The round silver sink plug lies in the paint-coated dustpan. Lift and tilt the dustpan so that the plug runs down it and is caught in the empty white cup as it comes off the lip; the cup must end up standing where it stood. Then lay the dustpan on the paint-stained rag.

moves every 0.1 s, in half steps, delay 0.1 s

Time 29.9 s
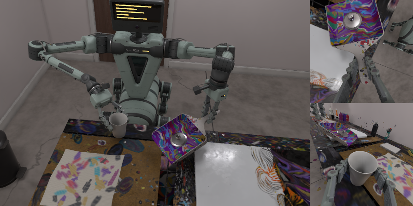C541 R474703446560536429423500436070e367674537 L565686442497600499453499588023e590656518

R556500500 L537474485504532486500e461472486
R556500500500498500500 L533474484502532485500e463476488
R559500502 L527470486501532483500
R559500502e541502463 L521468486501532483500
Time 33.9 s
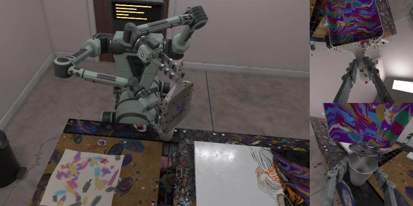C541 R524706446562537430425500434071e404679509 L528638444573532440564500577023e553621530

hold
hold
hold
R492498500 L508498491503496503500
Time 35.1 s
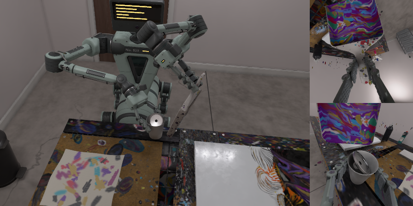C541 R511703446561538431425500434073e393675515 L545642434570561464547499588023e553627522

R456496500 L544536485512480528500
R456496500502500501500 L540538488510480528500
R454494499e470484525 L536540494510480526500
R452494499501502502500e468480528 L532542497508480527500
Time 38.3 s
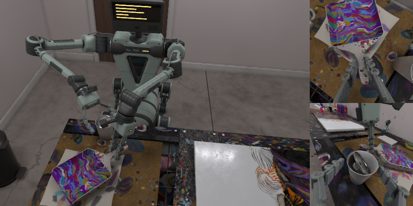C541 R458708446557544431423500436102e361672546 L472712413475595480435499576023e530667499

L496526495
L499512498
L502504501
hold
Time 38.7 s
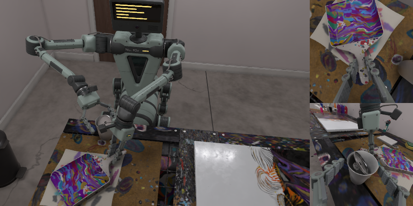C541 R458708446557544431423500436102e361672546 L471717412474594479436500577023e530670498

hold
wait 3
L502502501
hold
hold
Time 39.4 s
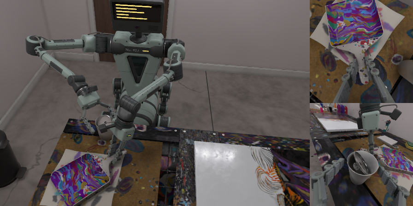C541 R458708446557544431423500436102e361672546 L472717412474594479436500577023e531670498

hold
L500502500500498500537
hold
hold
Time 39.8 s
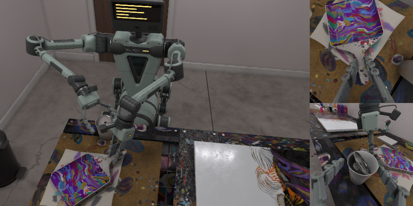C541 R459708446557544431423500436102e361672546 L472717412474594478435500576023e531670498

hold
hold
hold
hold
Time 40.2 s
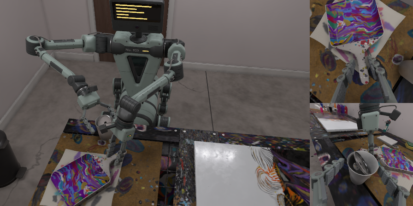C541 R459708446557544431423500436102e361672546 L472717412474594478435500576048e531670498

hold
hold
hold
R494498508500500500503 L503492503
R483494521 L509478510
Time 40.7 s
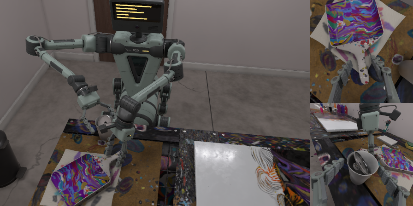C541 R458708446557544431423500436102e361672546 L472717412474594479435500576060e531670498

R468486540e476496546 L520458517
R454478557 L528440525
R447464563 L533428536
R453448559 L534424546
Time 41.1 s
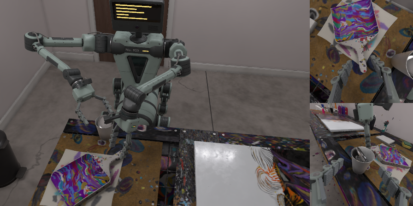C541 R450704456557544431423500436105e356672556 L477707417474594478435500576060e539664499

R463444546 L533426551
R475456530 L531432549e548454522
R486474517 L525446543e540462522
L517464530
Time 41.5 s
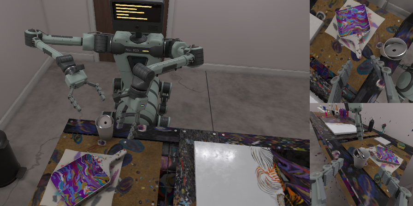C541 R443693465557544431423500436105e351674569 L484691427474594478435500576060e552654503

L511480518
hold
R500500500 L500498500502500499500
hold
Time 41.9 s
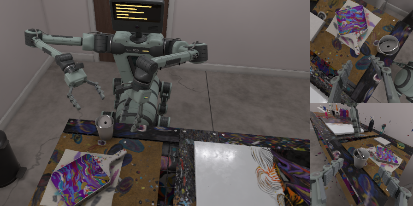C541 R442693465557544431423500436105e350674570 L486687431474594478435500576060e557650505

hold
hold
hold
hold
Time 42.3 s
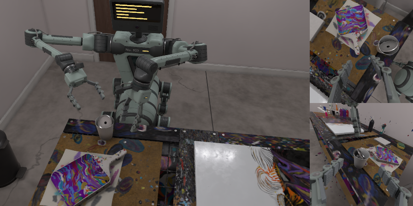C541 R443693465557544431423500436105e350674570 L485687431474594479435499576060e556650505

hold
hold
hold
hold
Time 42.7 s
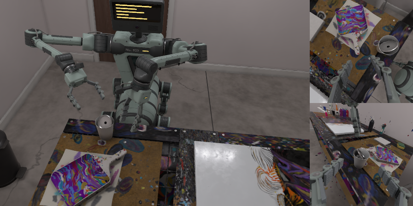C541 R443693465557544431423500436105e350674570 L485687431474594479435499576060e556650505

done
